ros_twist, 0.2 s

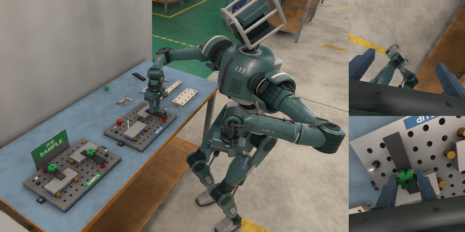R 405 -213 82, 0 0 -100, 90 43 0, 35. L 373 349 195, 0 0 -100, 72 -70 0, 110. Base. Camera 895 896 941, -39 -70 -60, -89 45 5

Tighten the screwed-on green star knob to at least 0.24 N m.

right_twist: {linear: {x: 0.000, y: 0.000, z: 0.000}, angular: {x: 0.00, y: 0.01, z: -0.76}}
right_gripper: {position: 0.025}
left_twist: {linear: {x: 0.000, y: 0.000, z: 0.000}, angular: {x: 0.00, y: 0.00, z: 0.00}}
left_gripper: {position: 0.110}
cmd_vel: {linear: {x: 0.000, y: 0.000}, angular: {z: 0.00}}
